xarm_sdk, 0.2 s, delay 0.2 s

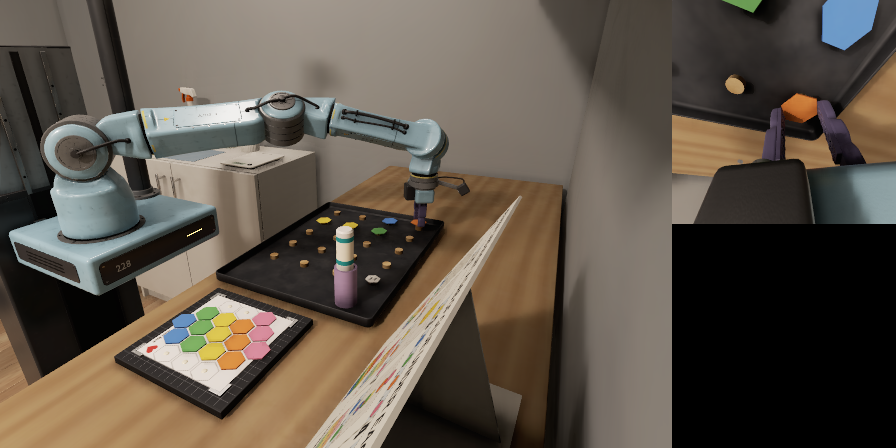R 631 434 816, 0 1 -100, -51 86 1, 34. Base. Camera 883 -437 1184, -45 80 -39, 88 48 -2
arm.set_servo_cartesian([631.1, 434.2, 816.1, 179.3, 0.2, -149.1])
arm.set_gripper_position(399)
base.move(0.0, 0.0, 0.0)

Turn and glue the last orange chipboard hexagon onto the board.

arm.set_servo_cartesian([610.9, 381.3, 840.4, 179.7, 0.6, -141.4])
arm.set_gripper_position(367)
